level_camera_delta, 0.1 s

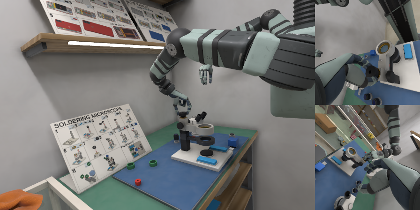R 267 76 975, 0 100 -1, -72 0 -70, 42, tips 13 12 104, 20 67 105, 6 67 105, -8 34 55. L 100 198 833, 0 100 0, -100 0 -9, 31, tips 13 -18 104, 19 -61 105, 5 -61 106, -8 -36 47. Base. Camera 420, -2 18 98, 99 11 0

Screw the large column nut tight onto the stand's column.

R500500500500500500499t500500500i500500500m500500500r500500500 L500500500500500500485t500494499i500503499m500503499 B500500500
